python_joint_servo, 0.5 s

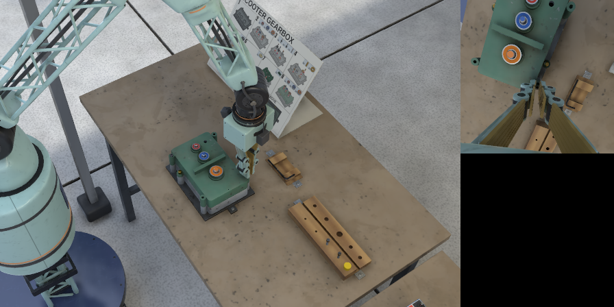R joints 28 38 119 -2 23 50, 617 -312 110, -1 -1 -100, 97 24 -1, 7. Torso joints 155. Camera 6 -1146 1547, 33 50 -80, 84 -55 0
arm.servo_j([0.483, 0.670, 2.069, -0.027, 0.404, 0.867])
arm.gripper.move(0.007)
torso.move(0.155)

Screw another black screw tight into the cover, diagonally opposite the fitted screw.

arm.servo_j([0.484, 0.673, 2.065, -0.017, 0.413, 1.683])
arm.gripper.move(0.000)
